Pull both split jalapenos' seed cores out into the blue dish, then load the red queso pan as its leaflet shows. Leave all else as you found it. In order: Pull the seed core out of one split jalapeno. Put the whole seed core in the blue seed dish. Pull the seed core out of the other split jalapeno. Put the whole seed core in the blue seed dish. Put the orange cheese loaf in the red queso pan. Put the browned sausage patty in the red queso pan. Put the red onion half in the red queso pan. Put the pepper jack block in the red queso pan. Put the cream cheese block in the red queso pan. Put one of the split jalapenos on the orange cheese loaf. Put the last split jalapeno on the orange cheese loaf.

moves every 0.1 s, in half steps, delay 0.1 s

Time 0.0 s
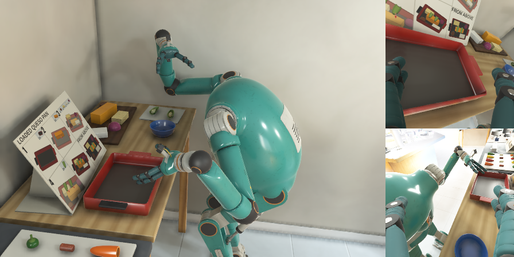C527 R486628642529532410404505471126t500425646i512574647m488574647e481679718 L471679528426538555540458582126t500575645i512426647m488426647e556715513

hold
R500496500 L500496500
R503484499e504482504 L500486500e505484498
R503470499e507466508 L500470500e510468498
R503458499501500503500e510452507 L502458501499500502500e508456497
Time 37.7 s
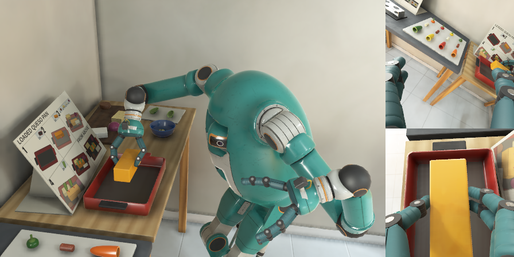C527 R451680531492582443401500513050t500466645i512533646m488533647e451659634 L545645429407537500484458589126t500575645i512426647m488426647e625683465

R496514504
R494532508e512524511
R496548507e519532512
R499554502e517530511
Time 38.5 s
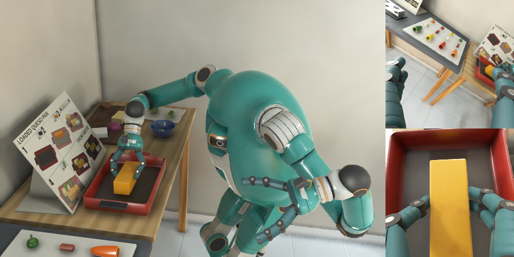C527 R450695532493582443401500513050t500466645i512533646m488533647e456667637 L545645429407537500484458589126t500575645i512426647m488426647e625683465

hold
hold
hold
R500500500t500508498i500494499m500494499
Rt500499500i500499500m500499500
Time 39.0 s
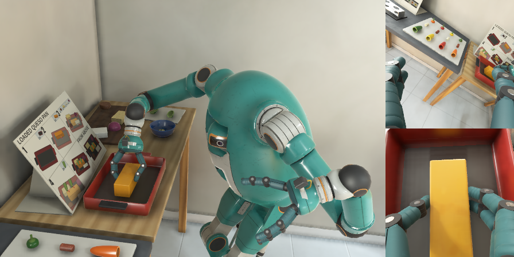C527 R450696532492582443401500513050t500466645i512533647m488533647e456668637 L545645429407537500484458589126t500575645i512426647m488426647e625683465

Rt500499500i500501500m500502500
Rt500498500i500503500m500503500
Rt500497500i500504500m500504500
Rt500494500i500507500m500507500
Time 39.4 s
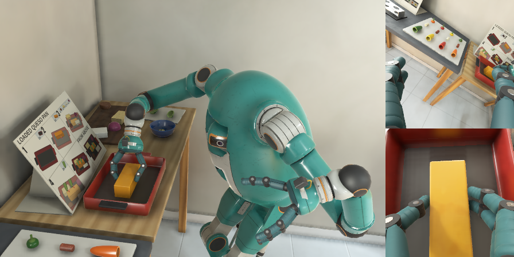C527 R450696532492582443401500513056t500463645i512535647m488535647e456668637 L545645429407537500484458590126t500575645i512426647m488426647e625683465

hold
hold
hold
hold
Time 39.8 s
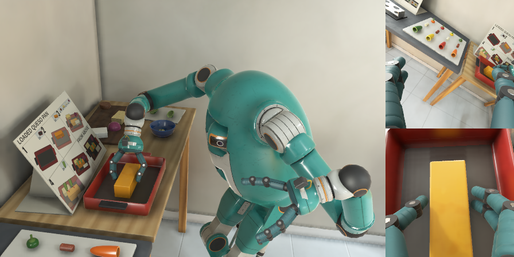C527 R450696532492582443401500513067t500457645i512541647m488541647e456668637 L545645429407537500484458589126t500575645i512426647m488426647e625683465

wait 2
R500482500
R500462500
R500442500
R500434500
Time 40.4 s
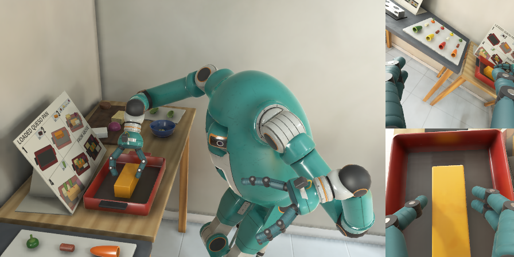C527 R450689532492582443401500513067t500457645i512541647m488541647e454664636 L545645429407537500484458589126t500575645i512426647m488426647e625683465

R500442500
R500458500
R500478500
hold
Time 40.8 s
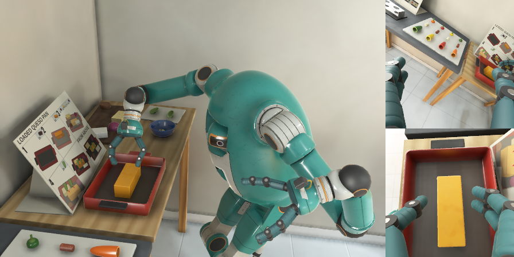C527 R450680532492582443401500513067t500457645i512541647m488541647e451659635 L545645429407537500484458589126t500575645i512426647m488426647e625683465

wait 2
B501500497
B502502487
B504504472
B507506458
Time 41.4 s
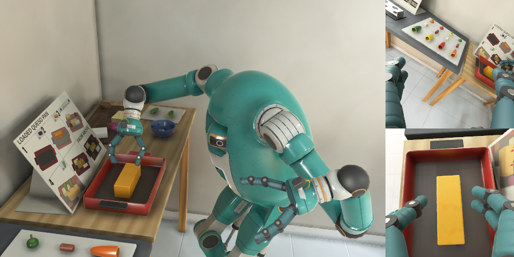C527 R449680535491582443401500515067t500457645i512541647m488541647e454659638 L541645429407537502486459590126t500575645i512426647m488426647e621683461

B510507447
B511509437
B512510430
B513510427
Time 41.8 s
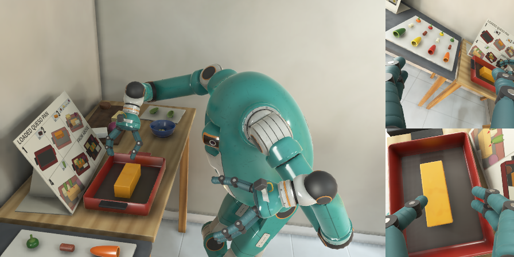C527 R442680549482582446405500532067t500457645i512541647m488541647e466659651 L516645430409537518501458591126t500575645i512426647m488426647e598683447

B513510426
B512509428
B511509434
B510508443
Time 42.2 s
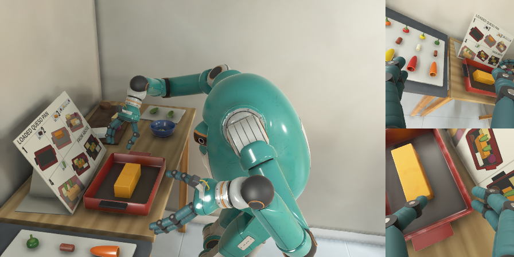C527 R438680569470582451414500552067t500457645i512541647m488541647e483659664 L484645437415537537521458588126t500575645i512426647m488426647e569683437

B508506453
B506504466
B503503480
R502500501
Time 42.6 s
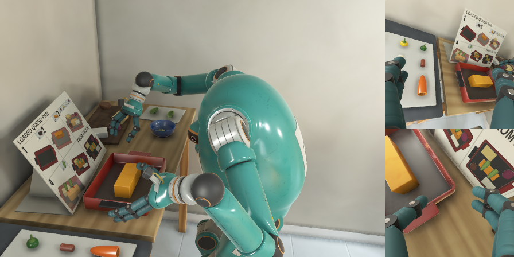C527 R438680582464582455422500562067t500457645i512541647m488541647e492659669 L466645444420537548532458585126t500575645i512426647m488426647e554683434

hold
hold
hold
hold
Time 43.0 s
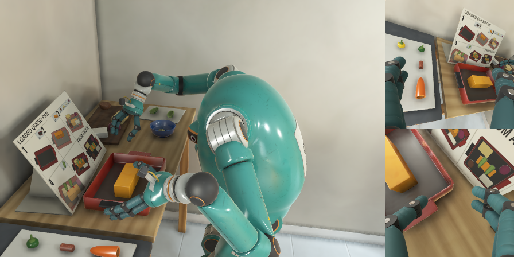C527 R438680582464582455422500562067t500457645i512541647m488541647e493659669 L466645444420537548532458585126t500575645i512426647m488426647e554683434

hold
hold
R489496517500504500500t500496500i500504500m500504500
R475492537500510500500
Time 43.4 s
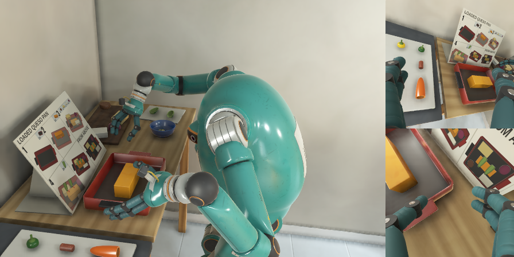C527 R438680583464582456423500563069t500456645i512542647m488542647e493659669 L466645444420537548532458585126t500575645i512426647m488426647e554683434

R459486558499514502500i500504500
R449482575501518503500m500502500
R443480586501522503500
R443480590501524503500
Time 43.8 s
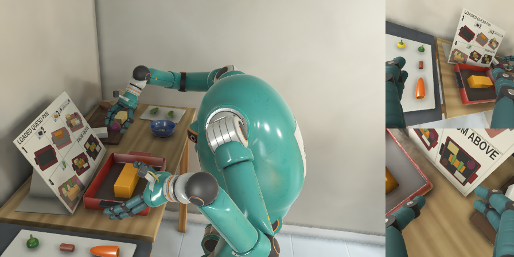C527 R427676598457581461431499573075t500453645i512546647m488545647e497655674 L466645444420537548532458585126t500575645i512426647m488426647e554683434

R443482594501524503500
R445484595500524504500
R449486595500526504500
R452486599503526504500
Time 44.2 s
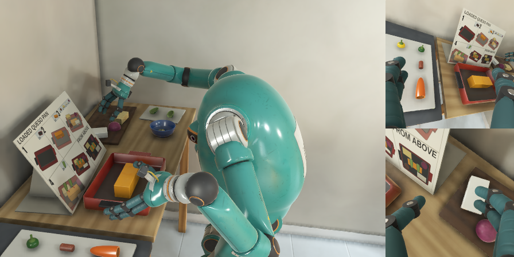C527 R415673619449580469446498584075t500453645i512546647m488546647e501651679 L466645444420537548532458585126t500575645i512426647m488426647e554683434

R456488601503528504500
R458490600503528504500
R464494603503528504500
R467496604503528504500
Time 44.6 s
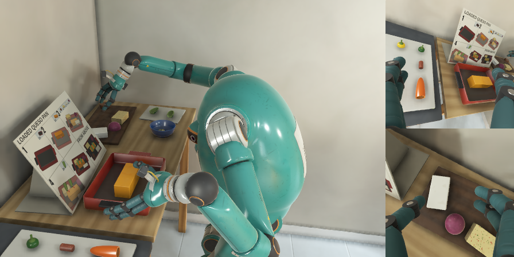C527 R406670641442580482464495593075t500453645i512546647m488546647e504647682 L466645444420537548532458585126t500575645i512426647m488426647e554683434

R471498606503530504500
R477500607503530504500
R483506608503530504500e512500506
R488508608503530504500
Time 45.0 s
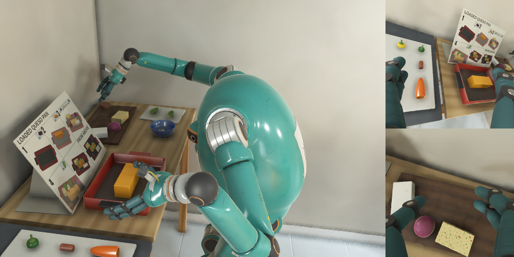C527 R401671665438578496485493599075t500453645i512546647m488546647e507646683 L466645444420537548532458585126t500575645i512426647m488426647e554683434

R493510606503530504500
R499514607504532502500
R504516603504530502500
R508516594504528502500
